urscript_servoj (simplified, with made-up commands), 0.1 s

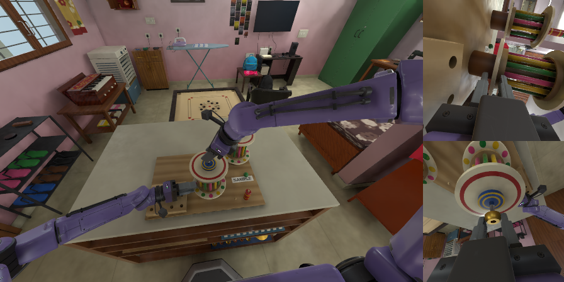R joints 161 21 32 120 -8 -35 162, 455 -46 274, 24 44 -87, -87 49 0, 31. L joints 56 56 87 107 9 -31 -29, 442 25 80, 16 -98 -14, 2 -14 99, 24. Torso joints 781. Base. Camera 131 -12 661, 71 -10 -70, -14 -99 0
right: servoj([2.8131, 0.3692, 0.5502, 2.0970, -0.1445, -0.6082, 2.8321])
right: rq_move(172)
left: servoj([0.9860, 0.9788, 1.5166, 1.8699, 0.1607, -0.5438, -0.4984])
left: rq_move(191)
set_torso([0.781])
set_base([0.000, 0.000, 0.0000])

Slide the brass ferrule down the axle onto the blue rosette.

right: servoj([2.8059, 0.3482, 0.5321, 2.1056, -0.1223, -0.5716, 2.7881])
right: rq_move(255)
left: servoj([0.9869, 0.9783, 1.5163, 1.8697, 0.1604, -0.5434, -0.4975])
set_base([0.000, 0.000, 0.0002])
